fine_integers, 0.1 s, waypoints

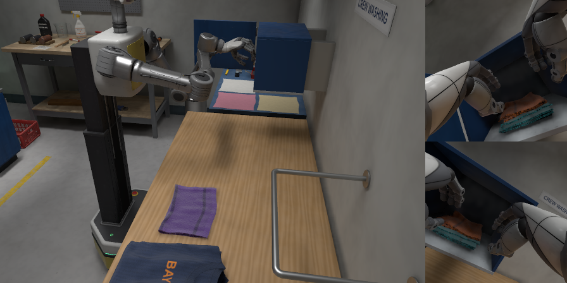R 648 167 1252, 61 11 -78, 79 -3 61, 36, tips 14 25 134, 25 77 135, 6 77 135, -11 77 131. L 647 294 1251, 85 -8 -53, -53 -7 -84, 36, tips 14 -24 134, 25 -77 135, 7 -77 135, -11 -77 131. Base. Camera 720 -1502 1749, -13 85 -51, 99 15 1
64843,16731,125168,18692,18865,7578,3607,1426,2452,13436,2472,7659,13509,642,7699,13527,-1109,7734,13148,64733,29359,125119,-16570,16146,-10077,3624,1430,-2446,13388,2476,-7685,13509,666,-7696,13516,-1108,-7726,13147,0,0,0

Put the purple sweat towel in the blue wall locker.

62839,14444,124219,18642,18837,7585,3701,1424,2437,13428,2466,7682,13551,644,7694,13530,-1131,7700,13148,62778,27179,124164,-16595,16040,-10063,3712,1383,-2399,13374,2477,-7754,13525,653,-7798,13497,-1111,-7741,13151,-37,-6,0
